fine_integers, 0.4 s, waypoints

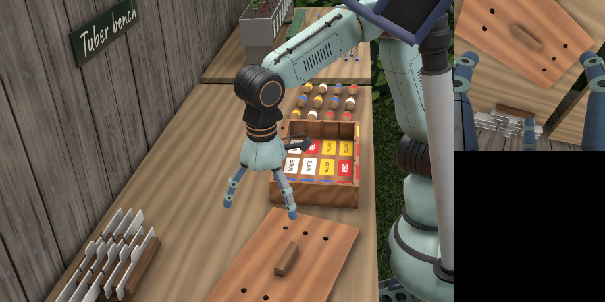R 272 324 222, 0 0 -100, 0 100 0, 142, tips 0 -82 147, 71 41 147, -71 41 147. Base. Camera -41 1133 846, 38 -78 -50, -92 -39 -9
27232,32398,22150,-1,-31414,11,14210,0,-8181,14668,7072,4075,14674,-7072,4076,14674,0,0,0

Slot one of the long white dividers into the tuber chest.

27190,32321,22189,-2,-31419,1,14210,0,-8180,14669,7070,4074,14675,-7070,4075,14675,896,5680,-62
